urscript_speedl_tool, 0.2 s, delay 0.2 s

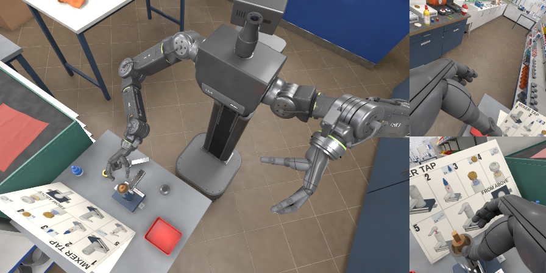R -239 872 272, 18 58 -80, -98 1 -21, 40, tips 12 13 105, 20 66 105, 5 65 105, -8 33 55, -18 33 50. L 180 420 127, -84 54 -4, -18 -21 96, 81, tips 13 10 103, 18 -89 104, 3 -89 105, -11 -90 102, -24 -88 86. Base. Camera 1049, 10 88 47, 99 -11 0

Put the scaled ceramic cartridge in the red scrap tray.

speedl(in_tool([0.000, 0.000, 0.000, 0.00, 0.00, 0.00]), a=5) # right
rq_move(87) # right
set_thumb([0.000, -0.073, -0.007]) # right
set_index([-0.023, 0.072, -0.006]) # right
set_middle([-0.001, -0.096, -0.116]) # right
set_ring([0.000, 0.000, 0.000]) # right
set_little([0.000, 0.000, 0.000]) # right
speedl(in_tool([0.000, 0.000, 0.000, 0.00, 0.00, 0.00]), a=5) # left
rq_move(0) # left
set_thumb([0.000, 0.000, 0.000]) # left
set_index([0.000, 0.000, 0.000]) # left
set_middle([0.000, 0.000, 0.000]) # left
set_ring([0.000, 0.000, 0.000]) # left
set_little([0.000, 0.000, 0.000]) # left
set_base([0.000, 0.000, 0.00])
